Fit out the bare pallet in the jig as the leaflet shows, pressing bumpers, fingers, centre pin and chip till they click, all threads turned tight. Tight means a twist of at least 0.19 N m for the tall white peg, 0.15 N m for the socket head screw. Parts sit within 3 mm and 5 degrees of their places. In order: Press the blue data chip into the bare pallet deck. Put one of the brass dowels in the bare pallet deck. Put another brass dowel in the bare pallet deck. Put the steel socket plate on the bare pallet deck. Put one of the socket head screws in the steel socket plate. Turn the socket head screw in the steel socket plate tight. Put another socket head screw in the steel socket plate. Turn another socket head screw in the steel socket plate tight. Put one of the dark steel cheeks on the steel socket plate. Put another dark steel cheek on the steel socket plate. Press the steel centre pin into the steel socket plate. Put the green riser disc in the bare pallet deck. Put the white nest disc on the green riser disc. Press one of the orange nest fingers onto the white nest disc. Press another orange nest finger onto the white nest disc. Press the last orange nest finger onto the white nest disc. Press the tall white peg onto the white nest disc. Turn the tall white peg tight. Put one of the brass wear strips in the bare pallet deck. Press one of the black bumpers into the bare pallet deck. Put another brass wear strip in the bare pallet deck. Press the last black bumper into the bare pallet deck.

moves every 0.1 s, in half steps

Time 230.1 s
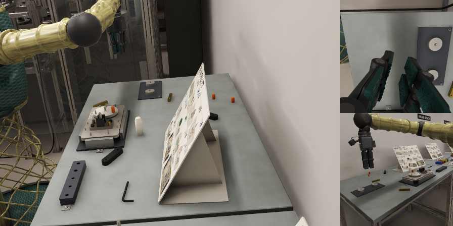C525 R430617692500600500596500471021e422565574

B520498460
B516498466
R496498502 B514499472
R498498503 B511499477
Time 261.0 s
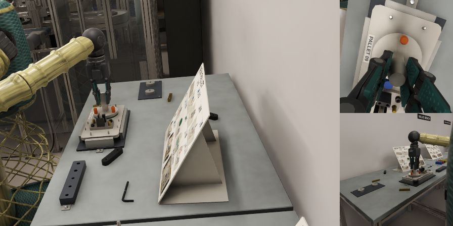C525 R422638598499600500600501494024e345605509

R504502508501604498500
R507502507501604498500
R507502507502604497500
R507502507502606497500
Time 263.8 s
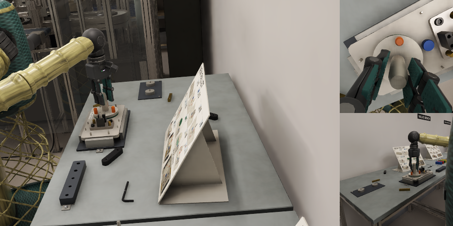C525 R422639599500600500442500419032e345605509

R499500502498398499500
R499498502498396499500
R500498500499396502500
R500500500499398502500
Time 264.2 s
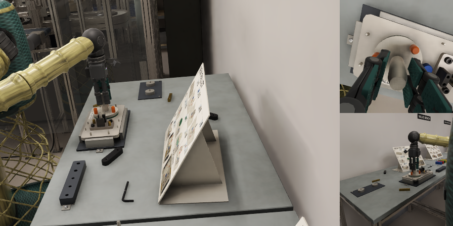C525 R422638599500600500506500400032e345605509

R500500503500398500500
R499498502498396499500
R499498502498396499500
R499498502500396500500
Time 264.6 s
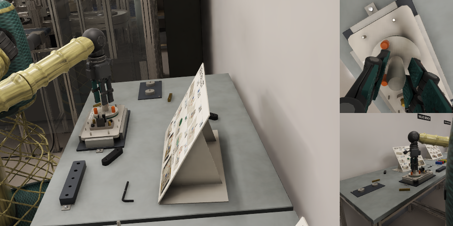C525 R422639599500600500580500441032e345605509

R500500500500398500500
R500500500500398500500
R500500500500396500500
R499498502498396499500
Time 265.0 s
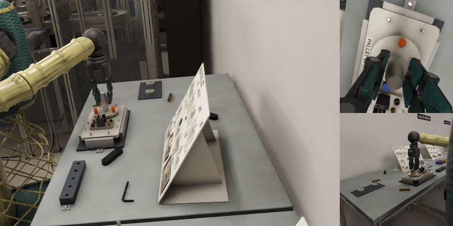C525 R422639599499600501599500514032e345605509

R499498502498396499500
R499500502500398500500
R500500500500398500500
R500500500500396500500
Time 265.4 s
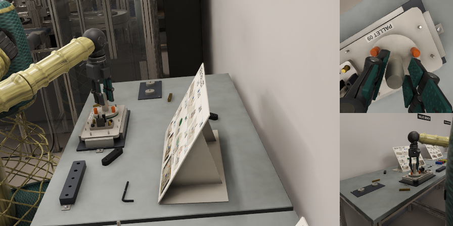C525 R422639599500600500561500579032e345605510

R500500500500396500500
R499498502498398499500
R499498502498396499500
R499500502500398500500
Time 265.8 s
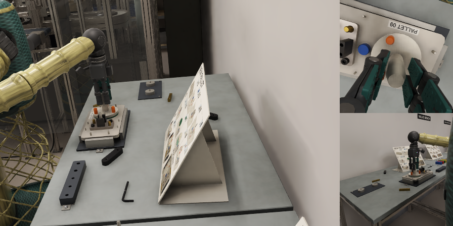C525 R422638599500600500487500599032e346605510

R500500500500432500500
R500500500500474500500
hold
hold
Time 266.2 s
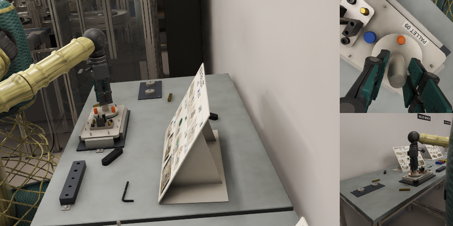C525 R423639599500600500458500591032e346605510

R499498502500544500468
R499498502500586500500
R499498502500602500500
R499500502500604500500
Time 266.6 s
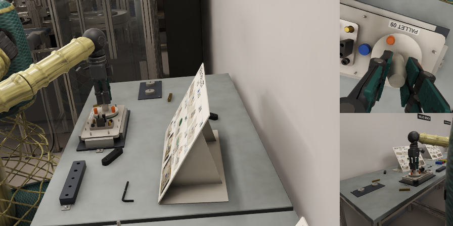C525 R423639599500600500507500600024e346605510

R498500503500604500500
R499500504500604500500
R499500504502604501500
R498500506503602500500
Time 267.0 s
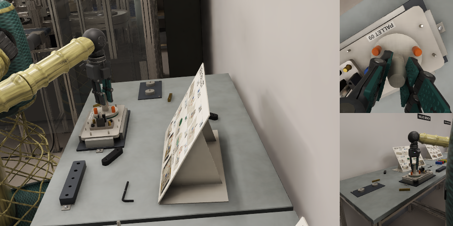C525 R422639598499600500576500565024e345605509

R498500506501602498500
R500498507501604498500
R500498507503604500500
R501498508501604498500
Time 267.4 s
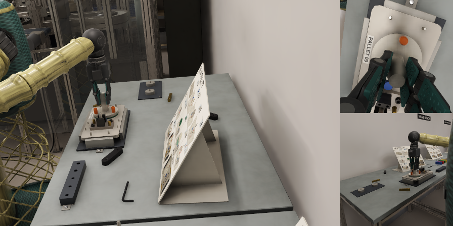C525 R422639598499600500600501494024e345605509

R503498507501604498500
R504498508501604498500
R504498508501604498500
R504498508502604497500
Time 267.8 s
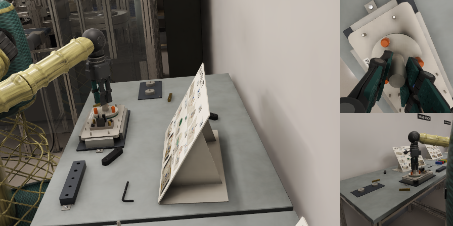C525 R422639599499600499566500425024e346605509

R505498506502602497500
R505498506502604497500
R507498505501604498500
R507498505501602498500
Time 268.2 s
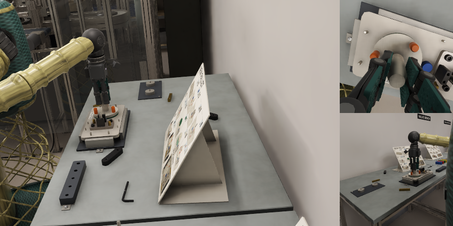C525 R421639599499600500505500400024e345605509

R507498505502604497500
R505498503502604497500
R505498503500604497500
R506498502500602497500
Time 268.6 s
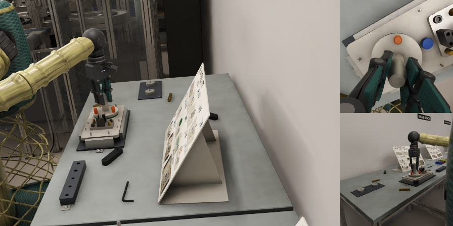C525 R422639599499600500426499433024e346605510

R506498502500602497500e498492496
R503498502500604497500
R503498502500604497500
R502498501501584498500
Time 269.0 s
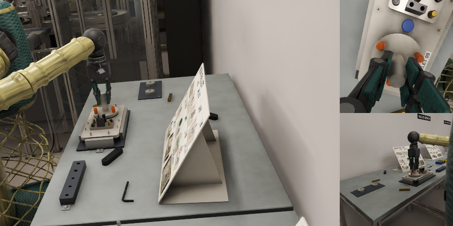C525 R422639600499600500400499503023e346603509

R502498501500544497500
hold
hold
R500498500500456497510
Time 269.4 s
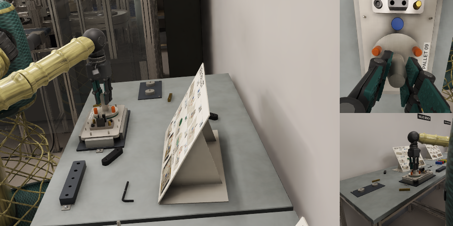C525 R422639600499600500403499523023e346603509

R500498500500414497509
R500498500498396499500
R499498502498396499500
R500498503500396500500
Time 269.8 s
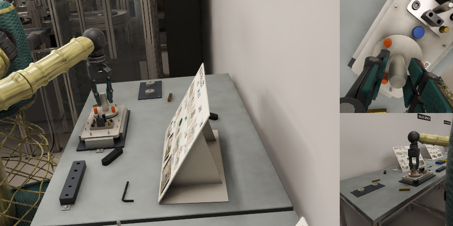C525 R422639599500600500411500454033e345604509

R499500502500396500500
R500500500498396499500
R500500500498398499500
R499498502500398500500
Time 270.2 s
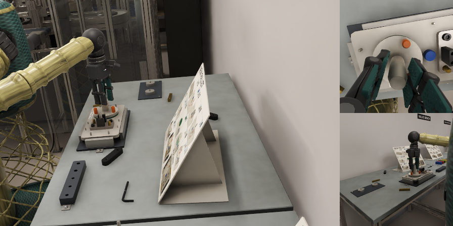C525 R422639599501600500469500405033e345604509

R499498502500396500500
R500498500498396499500
R500500500498396499500
R499500502497396500500
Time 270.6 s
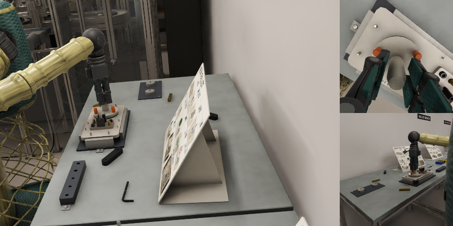C525 R422639599501600500545500411033e345604509

R499500502499398502500
R500498500500398500500
R500498500500396500500
R499500502498396499500
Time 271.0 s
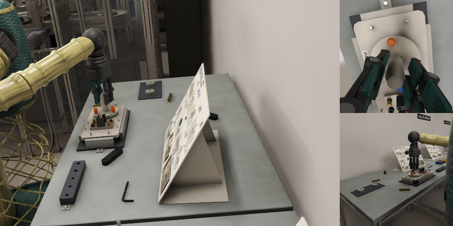C525 R422638599500600501591500458033e345605509

R500500503498396499500
R500498500500396500500
R500498500500398500500
R499500502500398500500
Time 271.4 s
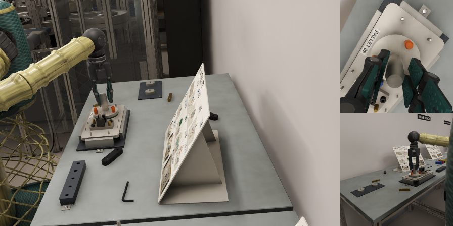C525 R422638599500600500590500544033e345605509

R499500502500396500500
R500500500498396499500
R500500500498396499500
R499498502500396500500
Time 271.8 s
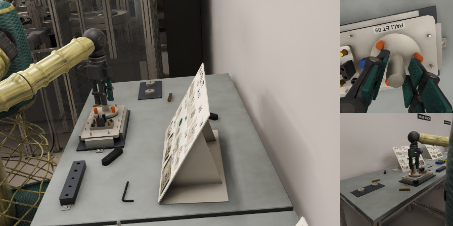C525 R423639599500600500533500594033e346605509

R499498502500396500500
R500498500500398500500
R500500500498418499500
R499500502498458499500
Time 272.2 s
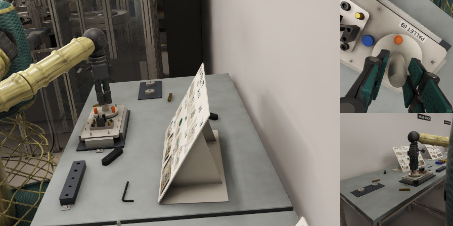C525 R423639599500600500463500593033e346605509

R499498502500488500500
hold
hold
R499500502500544500467
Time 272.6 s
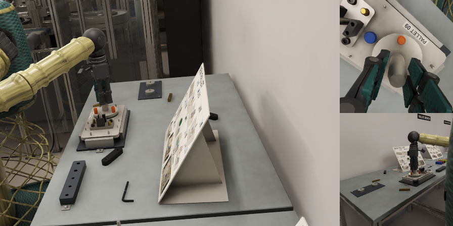C525 R423638599500600500458500591033e346605509

R499500502500586500500
R499500502500602500500
R499498502500604500500
R499498502502604501500
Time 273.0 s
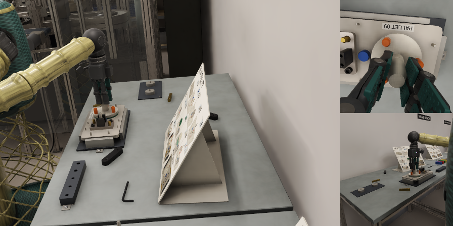C525 R422639599500600500527500596023e346605509

R499498504502604501500
R499498504501604498500
R499498504501604498500
R499498504501602498500
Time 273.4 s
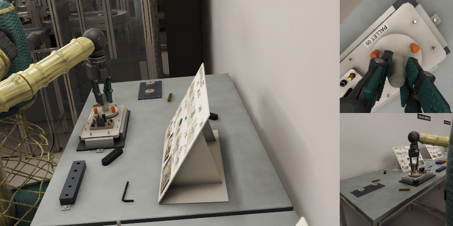C525 R422639599499600500587501550023e346605509

R501498506501602498500
R501498506501604498500
R503498507501604498500
R503498507501604498500
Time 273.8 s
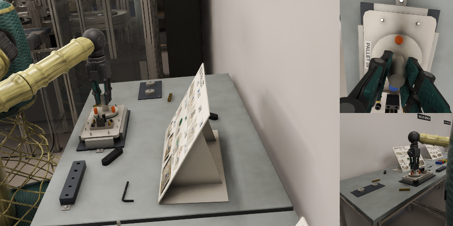C525 R422639598499600500599501484023e345605509

R503498507501604498500
R503498507501604498500
R504498508501604498500
R505498506501604498500
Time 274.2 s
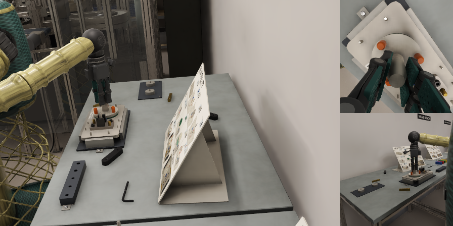C525 R422639599499600500551500414023e345605509

R505498506502604497500
R505498506502604497500
R505498503501602498500
R505498503501602498500
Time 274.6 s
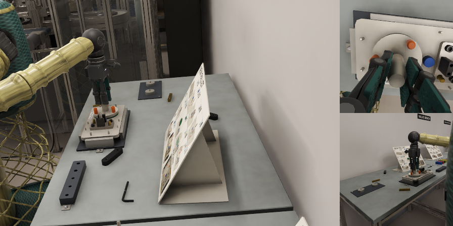C525 R422639599499600500476500403023e345605509

R505498503501604498500
R505498503501604498500
R505498503500604497500
R503498502500604497500
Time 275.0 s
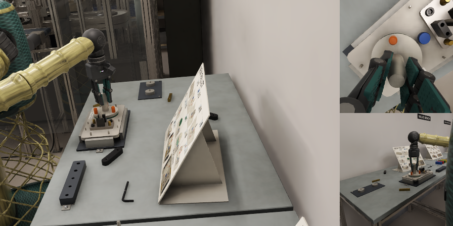C525 R422639599499600500415499448023e346604509

R503496502501604498500
R503496502501604498500
R502496501501584498500
R502496501501544498500
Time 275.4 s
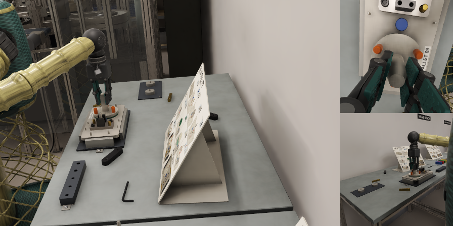C525 R422639599499600500402499517023e346604509

hold
hold
R500496503498456499510
R499496502498412499500
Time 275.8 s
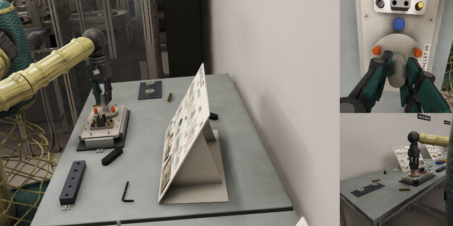C525 R422639599499600500402499519023e346604509

R500498500500396497500
R500500500500396500500
R500500500500396500500
R500500503500396500500
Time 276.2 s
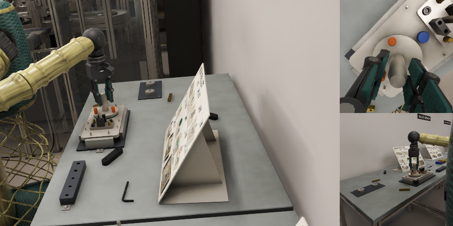C525 R422638599500600500416500445034e345605509

R499500502498398499500
R499498502498398499500
R500498500500396500500
R500500500499396502500
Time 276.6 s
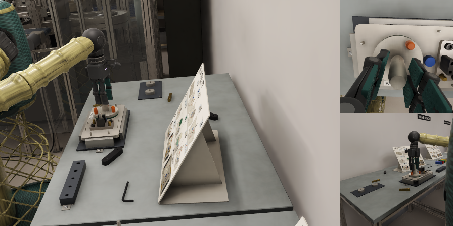C525 R422638599500600500488500401034e345605509

R500500500498396499500e498494499
R499498502498396499500
R497498500500398500500
R499498502500398500500
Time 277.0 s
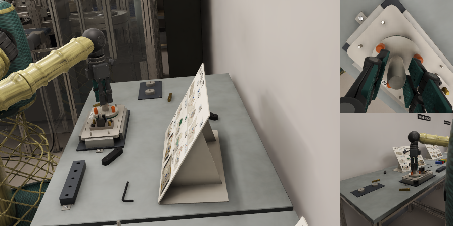C525 R422639599500600501561500421034e345604509

R500500500498398499500
R500500500498396499500
R499498502500396500500
R499498502500396500500
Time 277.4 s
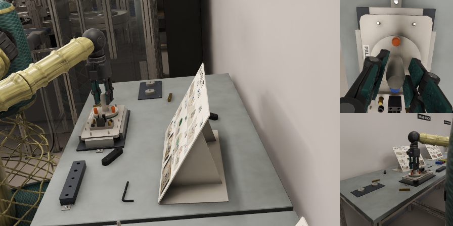C525 R422639599500600501599500487033e345605509

R502500501498396499500
R502500501498398499500
R499498502500398500500
R499498502500396500500
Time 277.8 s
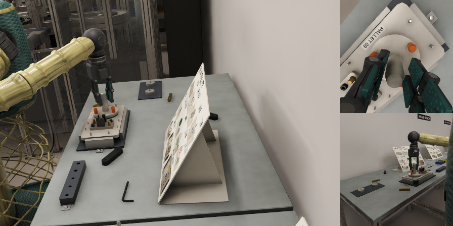C525 R422639599500600501580500560033e345605509

R500500500498396499500
R500500500498396499500
R499500502500396500500
R499498502500398500500
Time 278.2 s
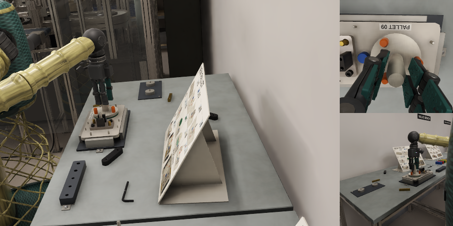C525 R422639599500600500514500599033e345605509

R500498500498398499500
R500500500498416499500
R499500502500456500500
hold
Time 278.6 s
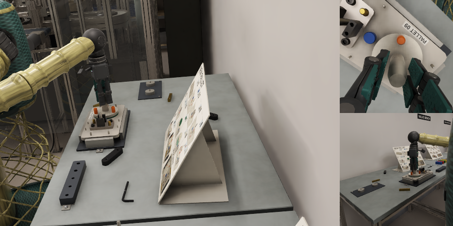C525 R423639599500600500458500591033e345605509

hold
R499498502500544500466
R499498502500588500500
R499500502500602500500
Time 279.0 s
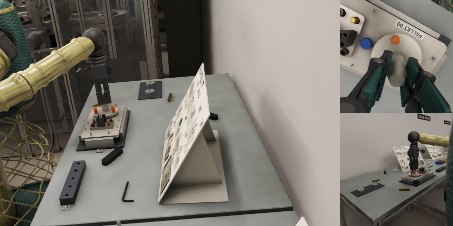C525 R423639599500600500488500599024e345605509

R499500502500604500500
R499500502502604501500
R498500503502604501500
R499500504502604501500
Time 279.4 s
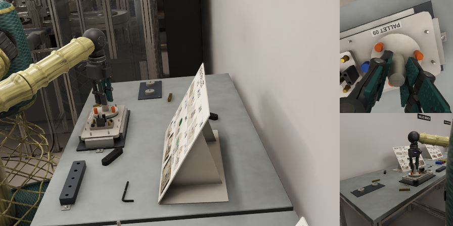C525 R422639599500600500561500579024e345605509

R499500504502604501500
R498498506501604498500
R500498507501604498500
R500498507501604498500
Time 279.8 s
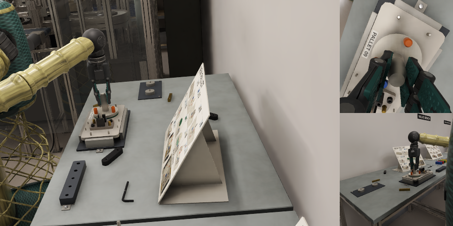C525 R422639598500600500599500513024e345605509

R501498508501604498500
R503498507501604498500
R503498507501602498500
R504498508501604498500
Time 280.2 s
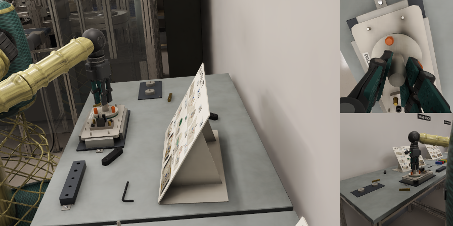C525 R422639598499600500580500440024e346605509

R504498508501604498500
R505498506501604498500
R505498506502604497500
R505498506502604497500
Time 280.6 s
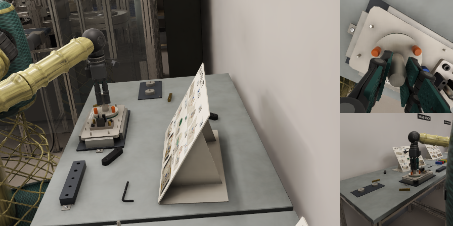C525 R421639599499600500514500401024e345605509

R505498503501602498500
R505498503501602498500
R505498503501604498500
R505498503501604498500
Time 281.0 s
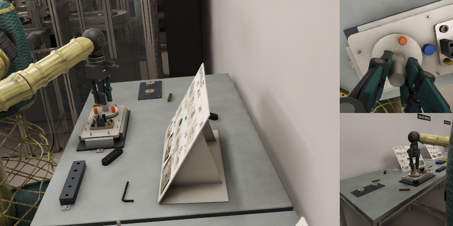C525 R422639599499600500441499419023e345605509

R505498503501604498500
R503498502500604497500
R503498502500604497500
R502498501501604498500
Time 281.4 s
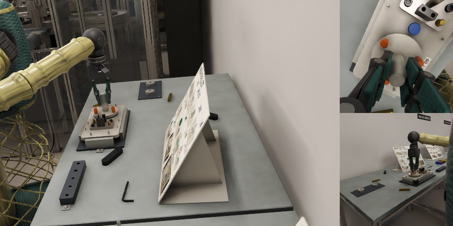C525 R422639599499600500401499484023e346604509

R502498501501584498500
R502498501501544498500
hold
hold
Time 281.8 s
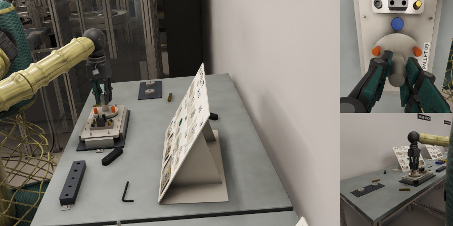C525 R422639599499600500403499523023e346604509

R499498502498456499510
R500498500498414499500
R500498500500398497500
R499498502501398498500
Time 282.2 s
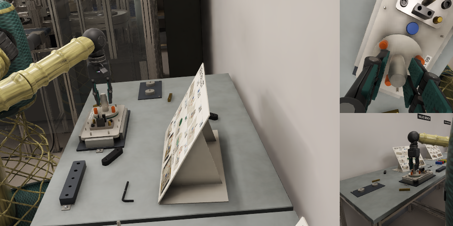C525 R422639599500600499402500482034e345604509

R499498502500398500500
R500500500497400500500
R500500500498400499500
R499500502500398500500
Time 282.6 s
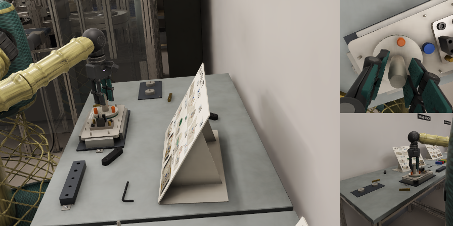C525 R422639599501600500449500414034e345605509

R499500502500398500500
R499500502498398499500
R500498500498398499500
R500498500499398502500
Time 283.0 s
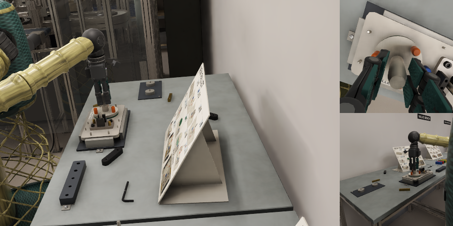C525 R422639599501600500524500403034e345605509

R500498500499398502500
R499500502498398499500
R499500502498400499500
R499498502500400500500
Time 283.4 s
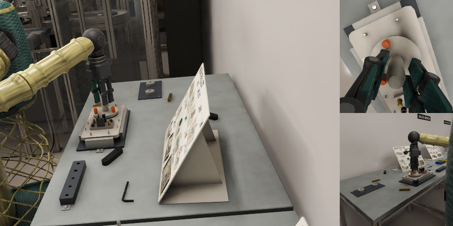C525 R422639599500600500584500446034e345605509

R502498501500398500500
R500500500500398500500e498494499
R500500500500398500500
R499498502498398499500
